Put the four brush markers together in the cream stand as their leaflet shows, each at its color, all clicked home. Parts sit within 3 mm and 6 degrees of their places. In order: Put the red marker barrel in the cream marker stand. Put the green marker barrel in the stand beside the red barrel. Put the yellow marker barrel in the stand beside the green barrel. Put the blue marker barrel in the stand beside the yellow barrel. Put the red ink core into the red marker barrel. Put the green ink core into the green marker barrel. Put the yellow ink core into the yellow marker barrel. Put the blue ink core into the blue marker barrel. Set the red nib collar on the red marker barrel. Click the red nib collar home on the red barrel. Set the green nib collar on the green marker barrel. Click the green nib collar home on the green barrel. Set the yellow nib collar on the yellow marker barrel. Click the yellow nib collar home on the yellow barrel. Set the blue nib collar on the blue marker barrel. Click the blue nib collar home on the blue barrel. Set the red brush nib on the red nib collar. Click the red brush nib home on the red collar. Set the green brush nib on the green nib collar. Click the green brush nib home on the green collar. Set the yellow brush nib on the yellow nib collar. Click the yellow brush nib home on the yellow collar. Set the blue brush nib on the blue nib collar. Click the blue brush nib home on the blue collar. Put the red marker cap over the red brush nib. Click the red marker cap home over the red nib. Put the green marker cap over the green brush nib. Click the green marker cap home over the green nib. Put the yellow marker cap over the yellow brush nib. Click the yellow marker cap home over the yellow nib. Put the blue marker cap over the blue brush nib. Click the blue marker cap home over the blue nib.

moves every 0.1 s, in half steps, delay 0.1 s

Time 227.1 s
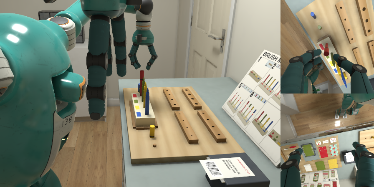C522 R490531335500600500503500600126t500425646i512574647m488574647e438508293 L504574513500600500591500459030t500524645i512477647m488478646e447515560

L500512500t500495500i500506500m500504500
L502522499
L502524499m500504500
L502518499t500495500i500506499m500504500
L502512499t500495500i500506499m500504500
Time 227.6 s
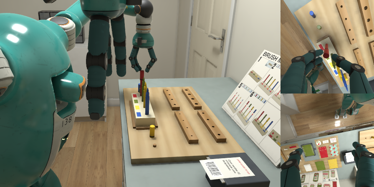C522 R490531335500600500503500600126t500425646i512574647m488574647e438508293 L504578512500600500591500459020t500519645i512482647m488481646e447516560

L500508500i500505500m500504500
Lt500495500i500504500m500504500
Lt500495500i500504500m500504500
Li500505500m500504500
Lt500501500i500505500m500499500
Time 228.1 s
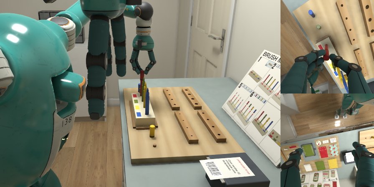C522 R489531335500600500503500600126t500425646i512574647m488574647e438508293 L504580512500600500591500459009t500513646i512489647m488486647e447516560

Lt500498499i500501499m500501499
Lt500494498i500502499m500504499
L500496500t500491497i500503498m500505498
L500490500t500493497
L500490500i500505498m500505498
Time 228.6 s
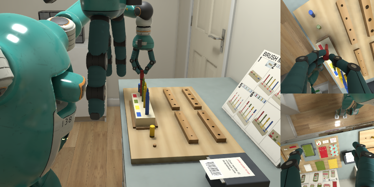C522 R490531335500600500503500600126t500425646i512574647m488574647e438508293 L504579512500600500591500459007t500512645i512489647m488486646e447516560

L500492500
Lt500494498m500506498
hold
hold
L500506500t500497499i500503499m500503499
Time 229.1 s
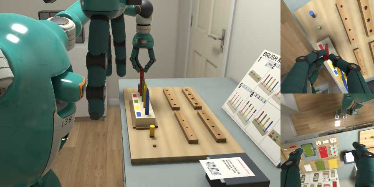C522 R490531335500600500503500600126t500425646i512574647m488574647e438508293 L504578512500600500591500459007t500512645i512489647m488486646e447516560

L500512500t500500499i500501500m500499500
L500512500t500501500i500498500m500498500
L500508500t500503500i500497500m500497500
Lt500504500i500495500m500496500
L500500500t500509500i500490500m500492500
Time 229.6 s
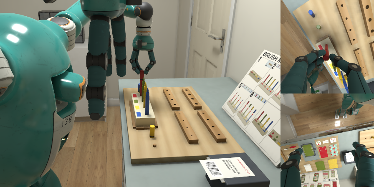C522 R490531335500600500503500600126t500425646i512574647m488574647e438508293 L504580512500600500591500459013t500515646i512487647m488483646e447516560

L500498500t500510500i500488500m500491500
L500494500i500491500m500494500
L500488500t500505500
L501482502
L502474509
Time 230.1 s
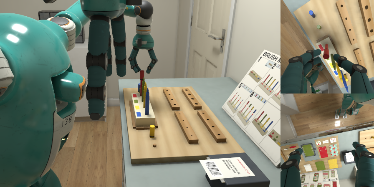C522 R490531335500600500503500600126t500425646i512574647m488574647e438508293 L504577513500600500591500459032t500525646i512476647m488476647e447516560

L500472520
L497498540
L498528557
L497548562
L499554558
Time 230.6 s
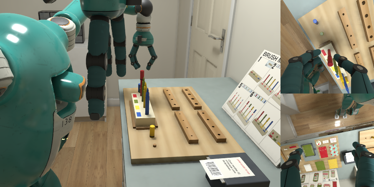C522 R489531335500600501503499600126t500425646i512574647m488574647e438508293 L504580524500600500591500459033t500526646i512476647m488476647e440515561

L500558553
L498560547
L498558534
L500552523
L500542510
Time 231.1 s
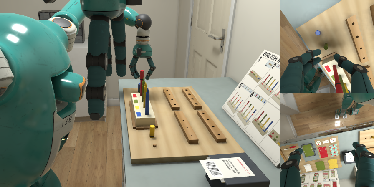C522 R489531335500600500503500600126t500425646i512574647m488574647e438508293 L503595535500600500591500459033t500526646i512476647m488476647e437516562

L500530503
L499520498
L499512498
L502506499
L500504500
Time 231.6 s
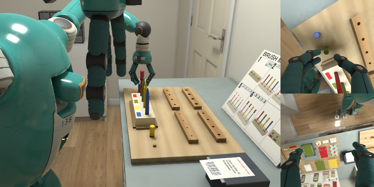C522 R490531335500600500503500600126t500425646i512574647m488574647e438508293 L503600535500600500591500459033t500526646i512476647m488476647e439516562

L500502500
hold
hold
L500514500t500495500i500505500m500505500
L500528500
L498532501t500495500i500505500
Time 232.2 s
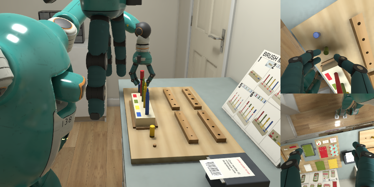C522 R489531335500600500503500600126t500425646i512574647m488574647e438508293 L503603535500600500591500459029t500524646i512477647m488477647e440517562

L500526500t500495500i500505500m500505500
L499518498t500495500i500505500m500505500
L499512498t500495500i500505500m500505500
Lt500495500i500505500m500505500
Lt500495500i500505500m500505500
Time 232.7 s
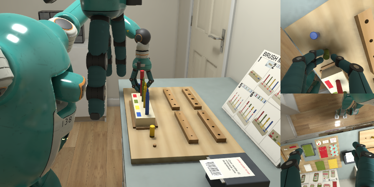C522 R490531335500600500503500600126t500425646i512574647m488574647e438508293 L503608535500600500591500459015t500516646i512485647m488484647e441518562

Lt500495500i500505500m500505500
Lt500499500i500501500m500505500
Lt500499500i500502500m500501500
Lt500495498i500504498m500502499
Lt500491496i500507497m500504498
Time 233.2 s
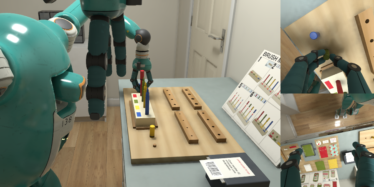C522 R490531335500600500503500600126t500425646i512574647m488574647e438508293 L503608535500600500591500459009t500514646i512487647m488488647e441518562

Lt500492497
Li500506498m500505498
L500492500
L500482500t500493497
L500470500
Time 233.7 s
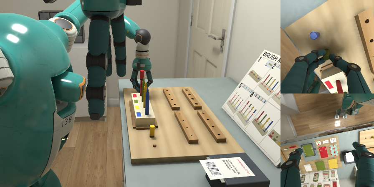C522 R490531335500600500503500600126t500425646i512574647m488574647e438508293 L503607535500600500591500459007t500513646i512488647m488489647e441518562

L500458500
L500442497
L501428494
L502416489
L502412479
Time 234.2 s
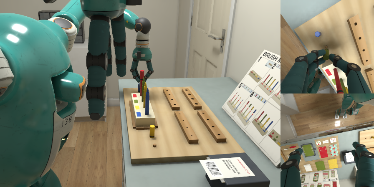C522 R490531335500600500503500600126t500425646i512574647m488574647e438508293 L503592534500600500591500459007t500512645i512488647m488489647e436514561

L502414469
L503418458t500492497i500508497m500506498
L505426446
L505434436
L504446425
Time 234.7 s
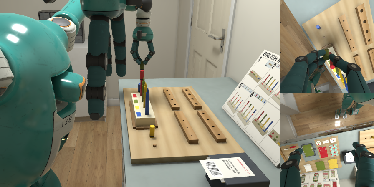C522 R490531335500600500503500600126t500425646i512574647m488574647e438508293 L504570523500600500591500459007t500512645i512488647m488489646e441514561

L503458418t500491496
L504474415
L505490416e570504480
L504508432e556500481
L502522453
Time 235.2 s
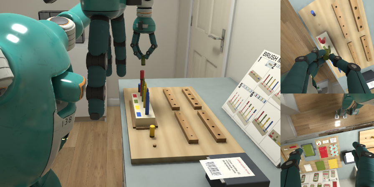C522 R490531335500600500503500600126t500425646i512574647m488574647e438508293 L505562501500600501591500459006t500512645i512488647m488489647e459516556

L502530476
L500530493
L500520500
L500512500
L500506500
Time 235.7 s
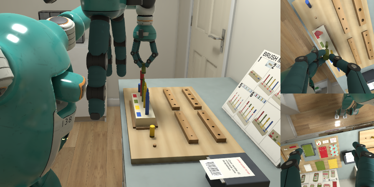C522 R490531335500600500503500600126t500425646i512574647m488574647e438508293 L505568497500600500591500459006t500512645i512488647m488489647e461517556

L501504502
hold
hold
hold
L498502501
L500504503
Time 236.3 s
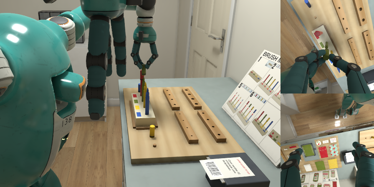C522 R490531335500600500503500600126t500425646i512574647m488574647e438508293 L505569497500600500591500459006t500512645i512488647m488489647e461517556

L501506504t500492497m500507497
L501506502
L500512500
L500518500
L498520501t500494498i500506498m500504498
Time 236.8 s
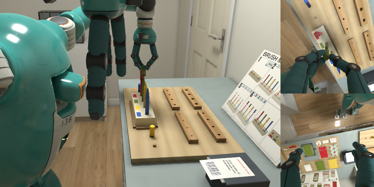C522 R490531335500600500503500600126t500425646i512574647m488574647e438508293 L505572497500600500591500459006t500512645i512488647m488489646e460518556

L500520500
L500520500
L500520500
L501520502
L501520502
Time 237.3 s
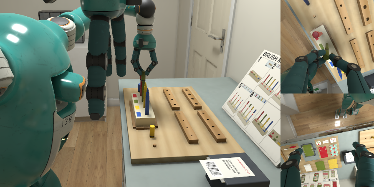C522 R490531335500600500503500600126t500425646i512574647m488574647e438508293 L505577497500600500591500459007t500513646i512488647m488489646e461519557

L501514502
L501508502
hold
hold
hold
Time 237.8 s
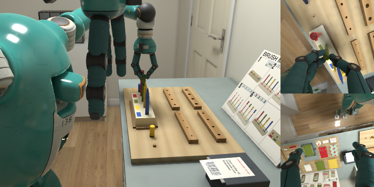C522 R490531335500600500503500600126t500425646i512574647m488574647e438508293 L506580498500600500591500459007t500513646i512488647m488489646e461520557

Lt500497499i500503499m500502500
L500498500t500499500i500501500m500501500
Lt500502500i500498500m500498500
Lt500503500i500497500m500497500
L500498500t500504500i500496500m500496500
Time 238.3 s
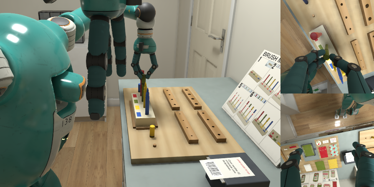C522 R490531335500600500503500600126t500425646i512574647m488574647e438508293 L506580498500600500591500459011t500515646i512486647m488487646e461520557

L500494500t500508500i500492500m500491500
L500486500t500508500i500491500m500491500
L500480500
L492478503i500496499
L483482508
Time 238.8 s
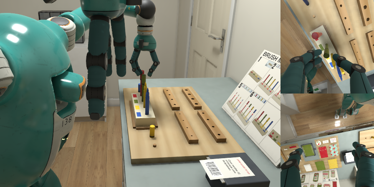C522 R490531335500600500503500600126t500425646i512574647m488574647e438508293 L505576498500600500591500459029t500523646i512477647m488478646e460519557

L473490510
L470498513
L482504509
L494508502
L498512501
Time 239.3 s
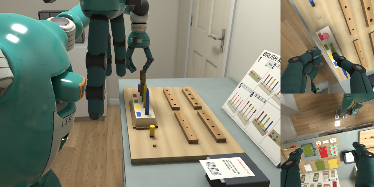C522 R489531335500600500503500600126t500425646i512574647m488574647e438508293 L500575500500600500591500459030t500524646i512477646m488477646e454517559

L498514501
L497518502t500501500
L497522502t500502500
L496526505t500504501
L496528505t500505502
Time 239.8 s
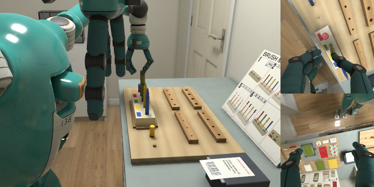C522 R489531335500600501503499600126t500425646i512574647m488574647e438508293 L500577500503600500591498459026t500520643i512477646m488477646e452517559

L495526504t500506503
Lt500508504
L497516502t500509504
L498508501t500510505
L500498500t500510505
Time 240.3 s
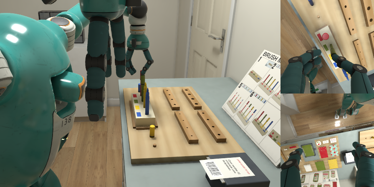C522 R489531335500600500503500600126t500425646i512574647m488574647e438508293 L500576500502600499591498459029t500523644i512477646m488477646e452517559

L502488499t500508504
L512488493
L522492489t500498499
L526498488t500495498
L524500489t500494498
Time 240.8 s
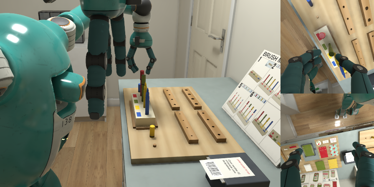C522 R489531335500600500503500600126t500425646i512574647m488574647e438508293 L503574499500600500591500459034t500528647i512477646m488477646e458519558

L515502494
L506502498
hold
hold
L500512500t500495499i500503500m500504500
L502522499t500494499i500504500m500505500
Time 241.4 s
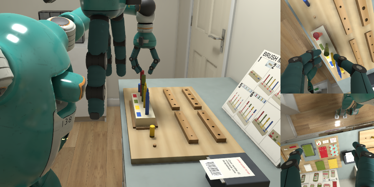C522 R489531335500600500503500600126t500425646i512574647m488574647e438508293 L505575498500600500591500459030t500525646i512477646m488477646e460519557

L502524499
L502520499t500495500i500504500m500505500
L502512499t500496500i500504500m500505500
L500506500t500496500i500504500m500505500
Lt500496500i500504500m500505500
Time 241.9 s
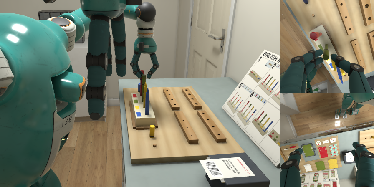C522 R490531335500600500503500600126t500425646i512574647m488574647e438508293 L506579497500600500591500459016t500517645i512482646m488484647e461521557

Lt500496500i500504500m500505500
Lt500496500i500504500m500505500
Lt500501500i500504500m500501500
Li500504500
Lt500497499i500501500m500503499
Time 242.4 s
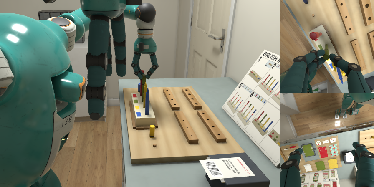C522 R490531335500600500503500600126t500425646i512574647m488574647e438508293 L506580498500600500591500459010t500515646i512487646m488488647e461521557

L500496500t500492497i500502499m500505498
L500490500i500501499m500505498e498488497
L500490500i500503498m500505498e499492498
L500492500t500495498e500496497
L500496500
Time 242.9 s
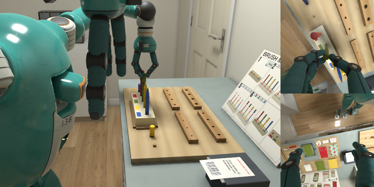C522 R489531335500600500503500600126t500425646i512574647m488574647e438508293 L506578497500600500591500459008t500513645i512487646m488489647e461519557

hold
hold
hold
L500506500t500496499i500503499m500504499
L500512500t500499500i500501500m500501500
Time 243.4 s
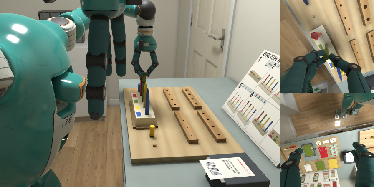C522 R489531335500600500503500600126t500425646i512574647m488574647e438508293 L506578498500600500591500459008t500513645i512487646m488489647e461519557

L500512500t500501500i500499500m500499500
L500508500t500502500i500498500m500498500
Lt500503500i500496500m500496500
Lt500504500i500495500m500495500
L500498500t500510500i500490500m500488500
